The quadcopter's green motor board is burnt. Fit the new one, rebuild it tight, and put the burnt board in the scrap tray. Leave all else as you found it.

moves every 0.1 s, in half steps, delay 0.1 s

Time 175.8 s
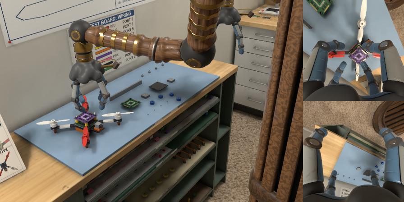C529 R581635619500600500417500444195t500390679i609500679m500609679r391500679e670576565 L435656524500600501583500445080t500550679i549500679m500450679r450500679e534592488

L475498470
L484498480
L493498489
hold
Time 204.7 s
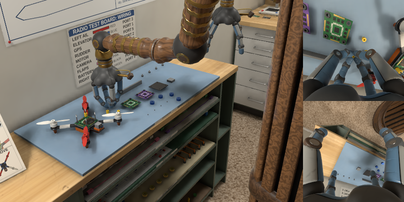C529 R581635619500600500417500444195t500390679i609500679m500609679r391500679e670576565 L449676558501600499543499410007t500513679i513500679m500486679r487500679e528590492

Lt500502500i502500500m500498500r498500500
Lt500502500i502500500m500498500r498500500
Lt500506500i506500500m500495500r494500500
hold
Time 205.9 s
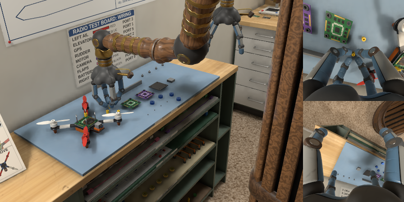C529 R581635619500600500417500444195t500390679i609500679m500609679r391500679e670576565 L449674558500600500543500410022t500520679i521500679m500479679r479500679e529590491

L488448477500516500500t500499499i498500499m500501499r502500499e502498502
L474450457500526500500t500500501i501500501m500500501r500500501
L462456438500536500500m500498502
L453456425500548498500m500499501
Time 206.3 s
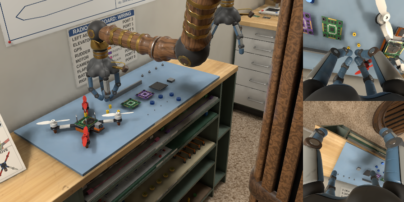C529 R581635619500600500417500444195t500390679i609500679m500609679r391500679e670576565 L445663552500600500529501404018t500519679i518500678m500481678r482500678e529591489

L451460421500558498500
L451476421500560500500
L455490427500554500500e470512473
L463496440500542500500
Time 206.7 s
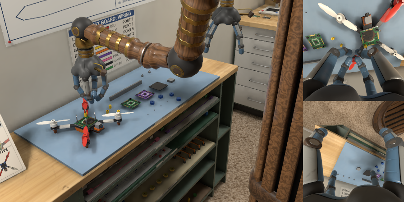C529 R581635619500600500417500444195t500390679i609500679m500609679r391500679e670576565 L434656535500600501487501401019t500519679i519500679m500481679r481500679e523596481

L474498455498530500500
L483498470498518500500
L488500481500508500500
hold
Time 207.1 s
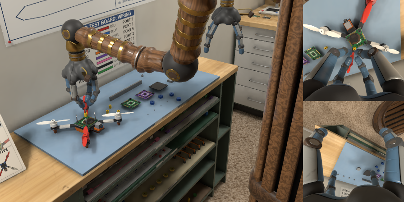C529 R581635619500600500417500444195t500390679i609500679m500609679r391500679e670576565 L429656527500600500467500406019t500519679i519500679m500481679r481500679e519598476

hold
L500498498500500500500
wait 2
L500506496
L500514496
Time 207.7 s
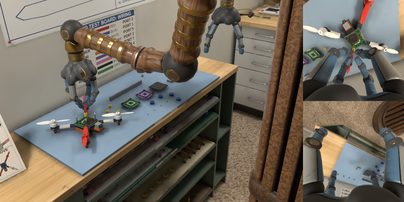C529 R581635619500600500417500444195t500390679i609500679m500609679r391500679e670576565 L429656527500600500467500406019t500519679i519500679m500481679r481500679e519598476

L500524498
L500534498
L500538498
L500536498t500496500i497500500m500502500r504500500
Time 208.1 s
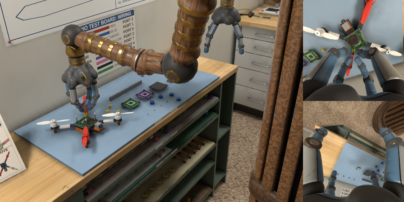C529 R581635619500600500417500444195t500390679i609500679m500609679r391500679e670576565 L429662527501600500467500406019t500519679i519500679m500481679r481500679e519599475

L500528498t500494500i495500500m500505500r506500500
L500516496t500494499i494500499
L500506496t500494499i494500499m500505500r506500499
Lt500494500i494500500m500505500r506500500
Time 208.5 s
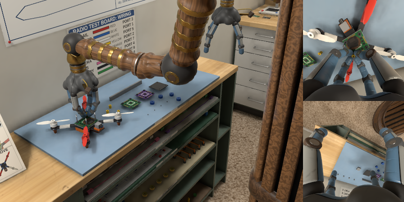C529 R581635619500600500417500444195t500390679i609500679m500609679r391500679e670576565 L429667527501600500467500406010t500514679i515500679m500484679r485500680e519599474

Lt500498499i497500499m500503498r504500498
Lt500495496i493500495m500508495r509500494
Lt500492494i488500492m500513492r513500491
Lm500512493
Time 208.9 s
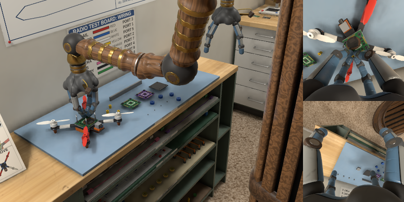C529 R581635619500600500417500444195t500390679i609500679m500609679r391500679e670576565 L429668527500600500467500406007t500512679i514500679m500486679r487500679e519599474

Lr512500493
hold
hold
L500496498
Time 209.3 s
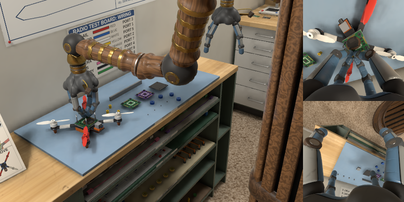C529 R581635619500600500417500444195t500390679i609500679m500609679r391500679e670576565 L429668527500600500467500406006t500512679i513500679m500486678r488500679e519599474

L500490498
L500482498
L500474496e501494514
L500462496
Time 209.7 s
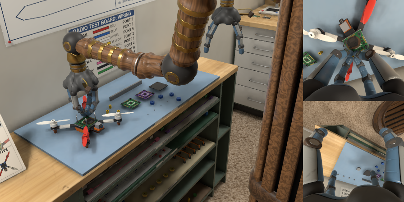C529 R581635619500600500417500444195t500390679i609500679m500609679r391500679e670576565 L429666527500600500467500406006t500512679i513500679m500486678r488500679e519599474

L502452498
L520456506500498500500
L541470514500494500500
L564488522500482500500
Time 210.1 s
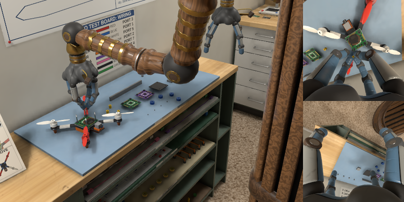C529 R581635619500600500417500444195t500390679i609500679m500609679r391500679e670576565 L431657528500600501467501405006t500512679i513500679m500486678r488500679e520599475

L580502528500468498500e543508490
L590510530500450498500e549504494
L591512533500436498500
L588510530500426498500
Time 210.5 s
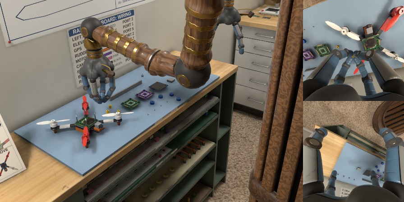C529 R581635619500600500417500444195t500390679i609500679m500609679r391500679e670576565 L447656534500600501491501400006t500512679i513500679m500486678r488500679e530601471

L582510528500420498500
L582512530500418496500e555490515
L584512530500418496500e562486524
L582518530498424498500e560484520
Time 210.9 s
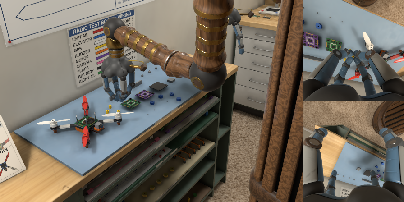C529 R581635619500600500417500444195t500390679i609500679m500609679r391500679e670576565 L468659542500600501555501416006t500512679i513500679m500486678r488500679e545601469

L574534525498434498500e553484515
L560550520500446498500
L539558512500462500500
L520554504500478500500
